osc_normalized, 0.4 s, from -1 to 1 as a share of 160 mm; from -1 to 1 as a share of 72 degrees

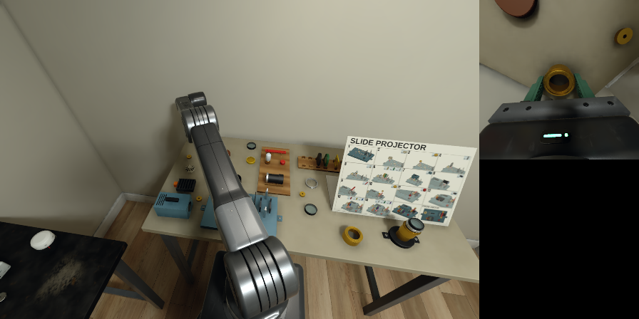R 751 349 25, 0 -1 -100, -64 77 -1, 59. Base. Camera -86 16 751, 70 12 -70, 17 -99 0

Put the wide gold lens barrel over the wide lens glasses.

[0.003, -0.001, 0.029, -0.002, 0.002, 0.007, 0.11, 0.000, 0.000, 0.000]
